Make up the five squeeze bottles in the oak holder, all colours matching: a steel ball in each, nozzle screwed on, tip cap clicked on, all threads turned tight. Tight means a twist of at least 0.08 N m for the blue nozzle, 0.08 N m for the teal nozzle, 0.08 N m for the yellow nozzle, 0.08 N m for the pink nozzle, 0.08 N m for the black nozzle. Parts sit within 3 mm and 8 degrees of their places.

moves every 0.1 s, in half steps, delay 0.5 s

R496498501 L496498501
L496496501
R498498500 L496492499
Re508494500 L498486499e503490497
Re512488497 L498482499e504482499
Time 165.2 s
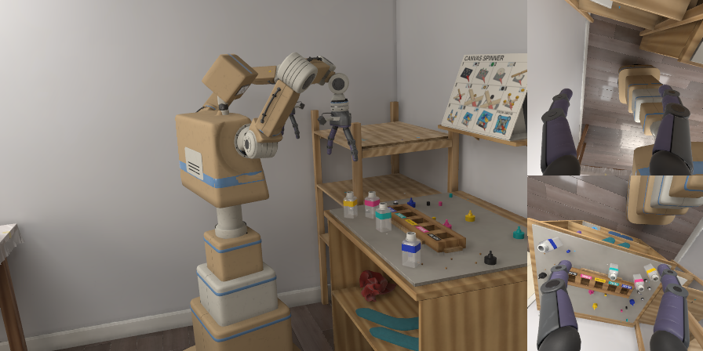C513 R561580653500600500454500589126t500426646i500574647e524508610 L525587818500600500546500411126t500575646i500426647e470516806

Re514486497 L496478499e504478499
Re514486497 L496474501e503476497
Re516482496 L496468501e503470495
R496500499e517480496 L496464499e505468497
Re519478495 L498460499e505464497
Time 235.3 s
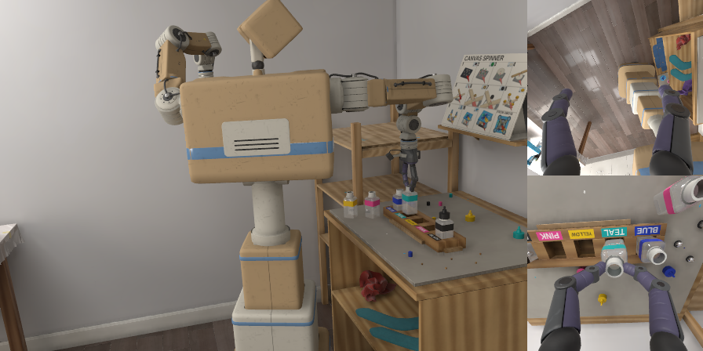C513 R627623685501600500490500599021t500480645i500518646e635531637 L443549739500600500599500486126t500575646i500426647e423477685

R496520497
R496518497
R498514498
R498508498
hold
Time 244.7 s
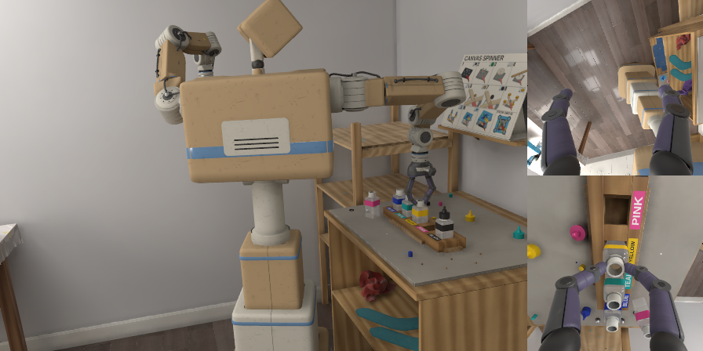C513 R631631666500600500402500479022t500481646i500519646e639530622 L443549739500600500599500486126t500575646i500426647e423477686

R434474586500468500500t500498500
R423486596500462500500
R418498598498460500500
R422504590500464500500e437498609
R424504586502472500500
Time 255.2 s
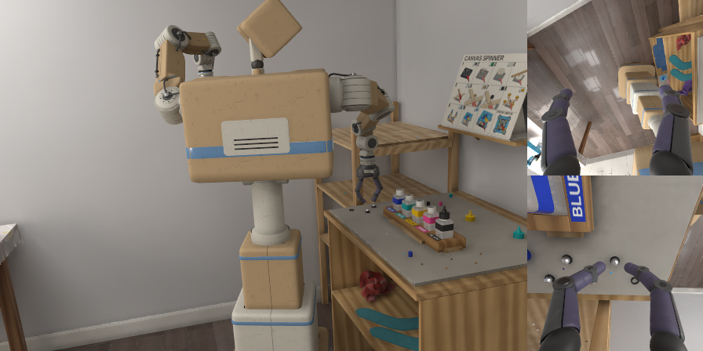C513 R596645722500600499402499479027t500478646i500521647e596545676 L443549740500600500599500486126t500575646i500426647e423476685

hold
hold
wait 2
R499496492
R500494490
hold
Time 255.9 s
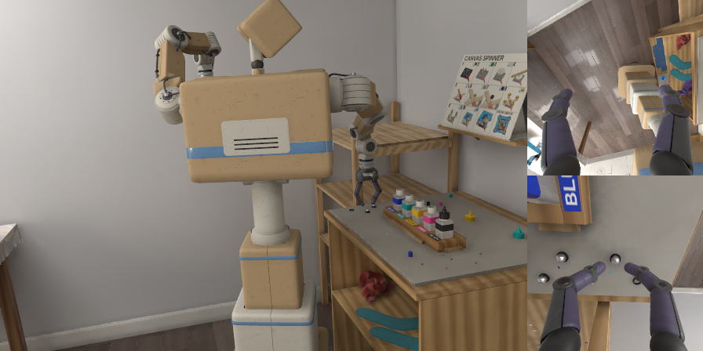C513 R596648724500600500402500479027t500478646i500521647e592548677 L443549740500600500599500486126t500575646i500426647e423476685

R499496494
hold
hold
hold
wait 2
R496512497
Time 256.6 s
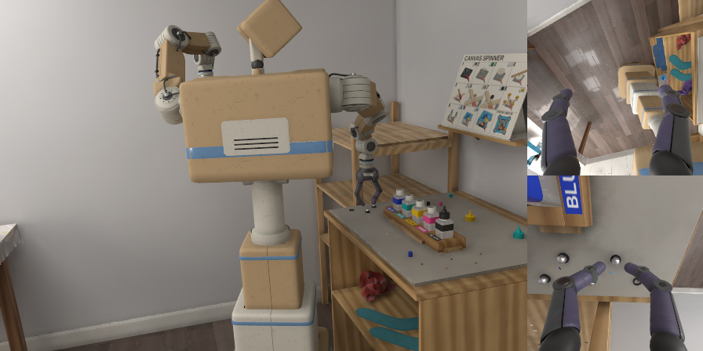C513 R596648724500600500402500479027t500478646i500521647e593547677 L443549740500600500599500486126t500575646i500426647e423476685

R496526501
R496532501
R496524499t500504501i500495500
R497512495
R499502494502500500500t500505500i500494500
R499498494t500506500i500494500
Rt500506500i500494500
Rt500505500i500494500
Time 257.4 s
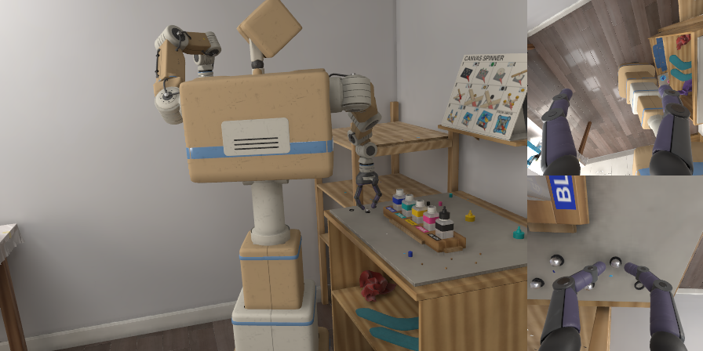C513 R596653724500600499402500479027t500478646i500522647e585553678 L443549740500600500599500486126t500575646i500426647e423476685

R499494492t500502499i500497499
R506478489t500505497i500492496
R517456487500498500500t500508496i500488494
R534430479500494500500t500509496i500486494
R548412468500492500500i500487495
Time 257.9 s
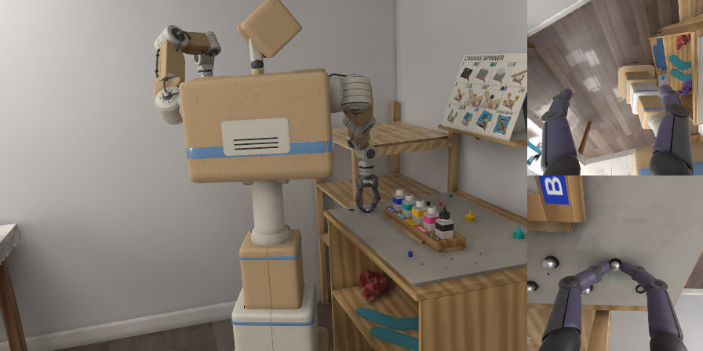C513 R596655725500600500402500479014t500485647i500515647e581556677 L443549739500600500599500486126t500575646i500426647e423476685

R557404453500490500500e608422464
R561406441498490502500e593426453
R561416429498488502500
R561424417498488502500
R559440405498488500500
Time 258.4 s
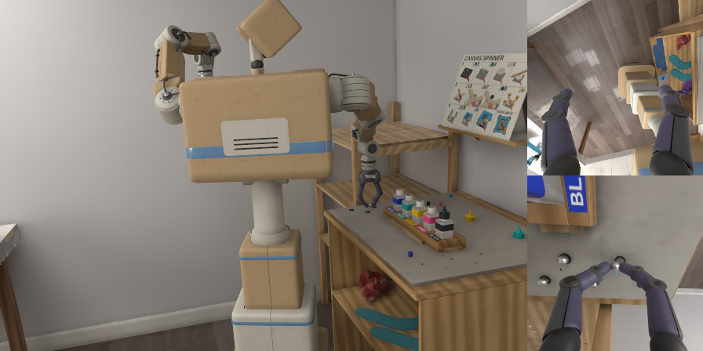C513 R600647724500600500403500477011t500486646i500513646e594548676 L443550740500600500599500486126t500575646i500426647e423476685

R553462395498490500500
R544490400498492502500
R533514414
R518528440
R508528465
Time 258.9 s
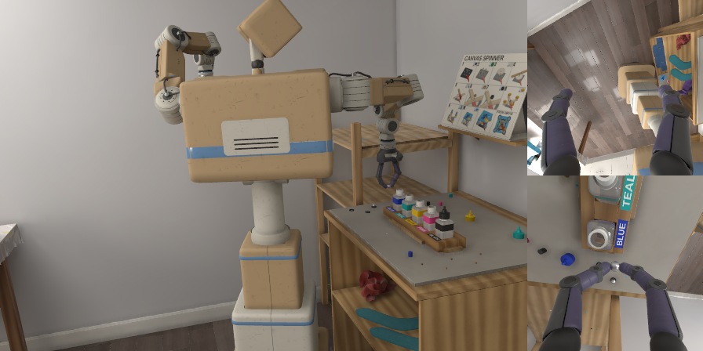C513 R616625709500600501405500468011t500486646i500513646e622530660 L443549740500600500599500486126t500575646i500426647e423476685

R500516486
hold
R498496498
hold
hold
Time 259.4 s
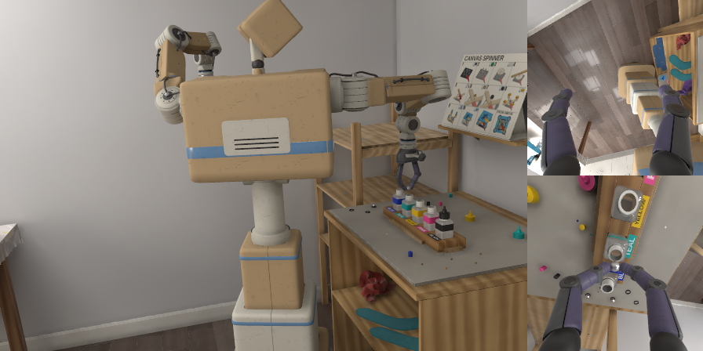C513 R627624686500600500407500462011t500486646i500513646e634529639 L443549739500600500599500486126t500575646i500426647e423477686

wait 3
R496498499
R496498501
hold
R498496500
hold
hold
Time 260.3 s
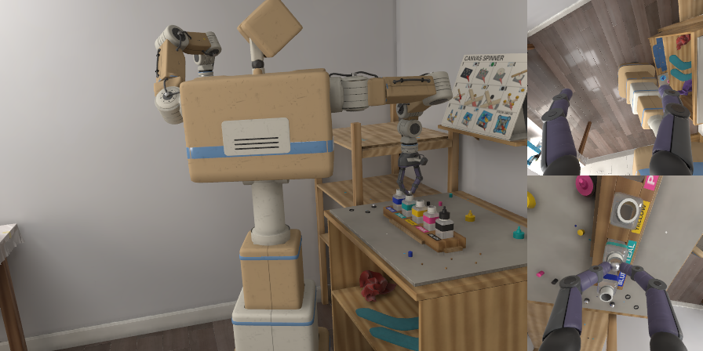C513 R627626685500600500407500463011t500486646i500513646e635530638 L443549739500600500599500486126t500575646i500426647e423476686

R496498497
R496500497
hold
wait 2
Rt500504499i500494498
R498494500t500499500i500499500
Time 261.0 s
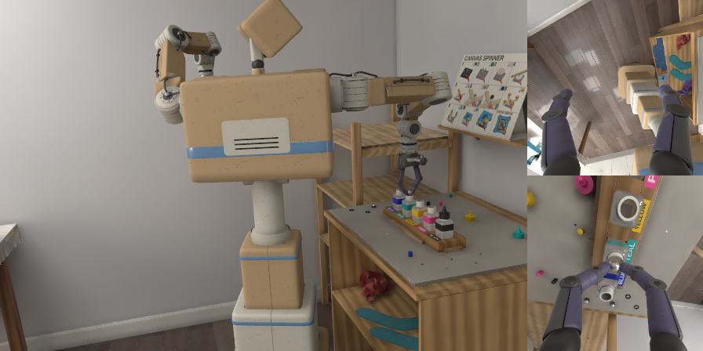C513 R627627685500600500407500463011t500486646i500513646e634530639 L443549739500600500599500486126t500575646i500426647e423476686

Rt500498500i500502500
R501494496t500496500i500504500
R510494488500504498500t500496500i500505500
R524494476501510496500t500497500
R547496461503524494500t500498500i500503500
R566498446504538490500
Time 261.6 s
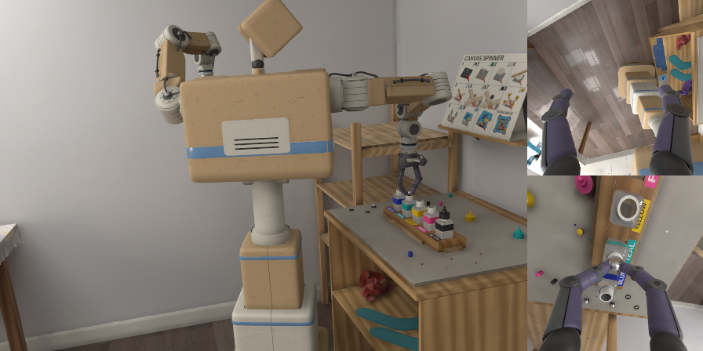C513 R627627685500600500407500463013t500484646i500514647e634530639 L443549739500600500599500486126t500575646i500426647e423476686

R582504435506554487500
R591510428509568485500t500494500i500506500
R595516429511576484500t500489500i500511500
R595520431515580482500
R595522431520582481500
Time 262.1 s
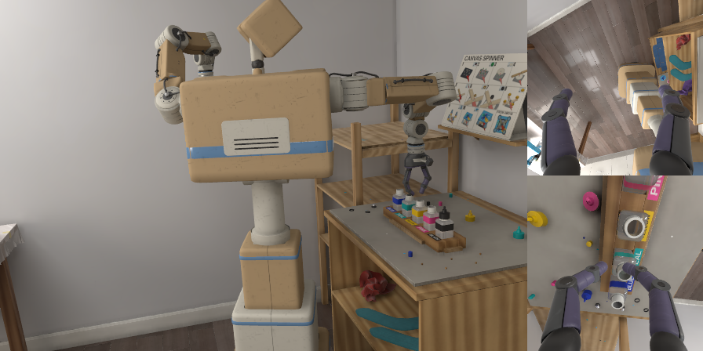C513 R635626680503600501403503474022t500480646i500519647e636530634 L443549740500600500599500486126t500575646i500426647e423476686

R593524433521580481500
R593526433525578484500
R593526433527576484500
R595526433529570487500
R594526435529564487500
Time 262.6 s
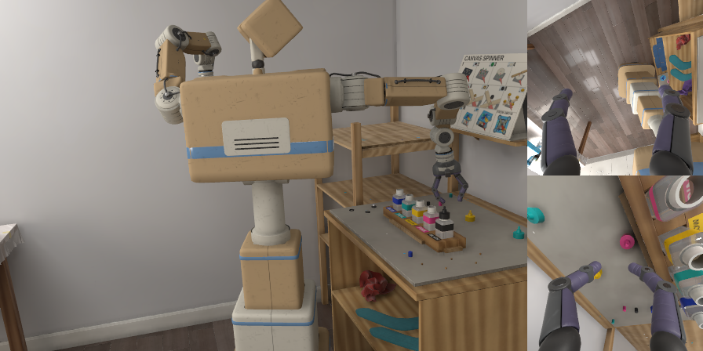C513 R660631662518598504409515539042t500470646i500529647e639531616 L443549739500600500599500486126t500575646i500426647e423477686

R588524438524550490500
R574520448517534493500
R553516462509518495500
R530512477
R512504488
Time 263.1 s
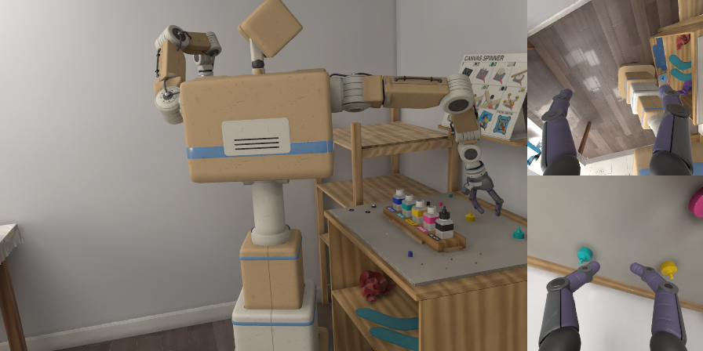C513 R687639644535593508458508591045t500469646i500530647e639532608 L443549739500600500599500486126t500575646i500426647e423477686

hold
hold
hold
hold
R498512498
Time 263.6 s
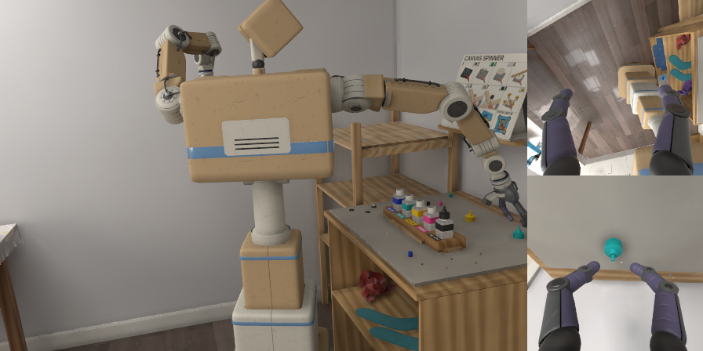C513 R703644634541591508480500598045t500469646i500530647e639537612 L443549739500600500599500486126t500575646i500426647e423477686

R498526498
R500534498
R500534498
R498528498
R496520497t500505500i500495500
R496512497
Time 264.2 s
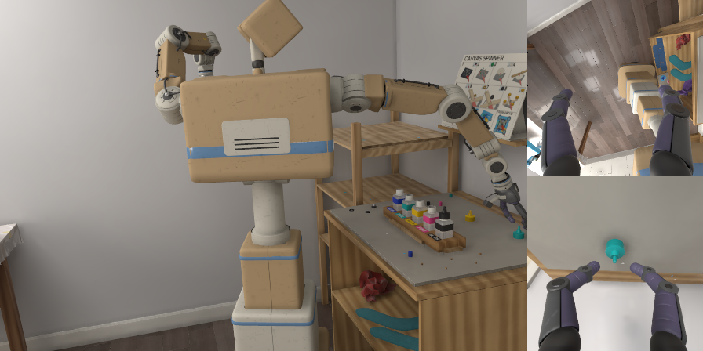C513 R703646634541591509479500598045t500469646i500530647e638539613 L443549739500600500599500486126t500575646i500426647e423477686

Rt500505500i500495500
Rt500505500i500495500
R496498499t500505500i500495500
Rt500505500i500495500
R496496499500498500500t500502500i500498500
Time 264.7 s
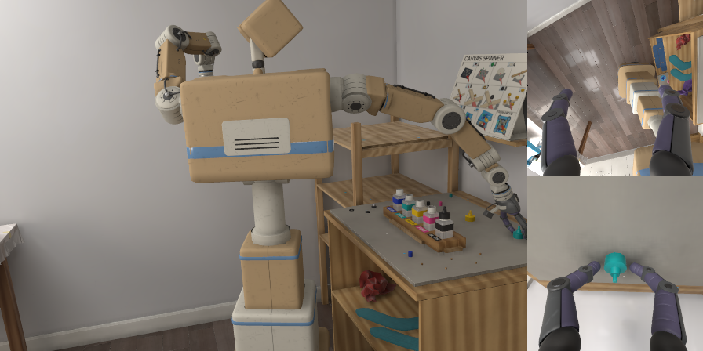C513 R703655633541591509479500598041t500471646i500529647e636549618 L443549739500600500599500486126t500575646i500426647e423477686

R491478503500492500500t500505498i500492497
R483458507500484500500t500510496i500484494
R465440516500466500500i500484495
R447430527500448500500t500508498i500488497
R435430536502434500500t500509497i500486496
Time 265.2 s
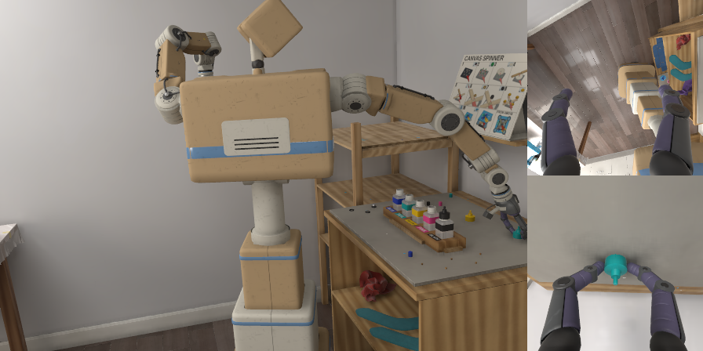C513 R703655633541591509479500598031t500477646i500525647e635550618 L443549739500600500599500486126t500575646i500426647e423477686

R432440539502430500500t500511497i500484495
R434448541500426500500t500512496i500482494
R438458540500428500500t500514495i500480493
R438464542502426502500
R436468542502426502500
